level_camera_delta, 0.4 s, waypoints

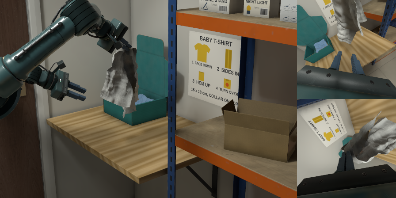R -83 335 1636, 49 55 68, -56 79 -24, 2. L -263 525 1657, 82 49 31, 5 48 -88, 30. Base. Camera 754, 0 31 95, 100 1 0

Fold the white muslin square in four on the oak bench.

R508500502 L509489487482498486500 B500500500
